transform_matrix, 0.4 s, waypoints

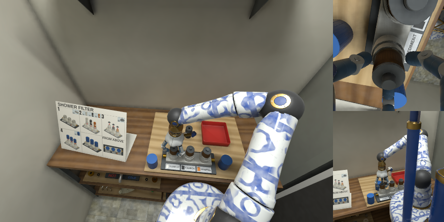R 395 148 129, -1 0 -100, -96 29 1, 50, tips 0 -33 146, 29 17 146, -28 16 146. Base. Head 5 47. Camera 20 157 820, 68 5 -73, 8 -100 0
matrix: -0.292 -0.956 -0.008 0.395 -0.956 0.292 0.003 0.148 0.000 0.008 -1.000 0.129; gripper: 0.050; thumb: 0.000 -0.033 0.146; index: 0.029 0.017 0.146; middle: -0.028 0.016 0.146
base: 0.000 0.000 0.000
head: 0.079 0.822

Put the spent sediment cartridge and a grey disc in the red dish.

matrix: -0.293 -0.956 -0.005 0.395 -0.956 0.293 0.004 0.148 -0.003 0.006 -1.000 0.123; gripper: 0.038; thumb: 0.000 -0.027 0.147; index: 0.024 0.014 0.147; middle: -0.021 0.012 0.147
